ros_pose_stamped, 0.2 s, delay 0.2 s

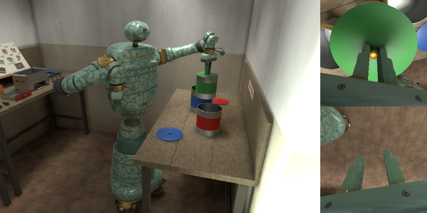R 384 -375 1066, 1 0 -100, 77 -64 0, 33. L 456 274 1171, 0 0 -100, -1 -100 0, 14. Base. Camera 1238 -951 1537, -64 65 -39, 71 71 1
right_pose: {position: {x: 0.3836, y: -0.3750, z: 1.0664}, orientation: {x: 0.905, y: 0.426, z: 0.003, w: 0.000}}
right_gripper: {position: 0.0326}
left_pose: {position: {x: 0.4563, y: 0.2742, z: 1.1709}, orientation: {x: -1.000, y: 0.005, z: -0.002, w: 0.001}}
left_gripper: {position: 0.0137}
base: {forward: 0.0000, left: 0.0000, turn_left: 0.000}

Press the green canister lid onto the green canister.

right_pose: {position: {x: 0.3837, y: -0.3755, z: 1.0662}, orientation: {x: 0.905, y: 0.426, z: 0.003, w: 0.000}}
left_pose: {position: {x: 0.5061, y: 0.2256, z: 1.1707}, orientation: {x: -1.000, y: 0.005, z: -0.003, w: 0.001}}
left_gripper: {position: 0.0000}
base: {forward: -0.0001, left: 0.0000, turn_left: 0.000}
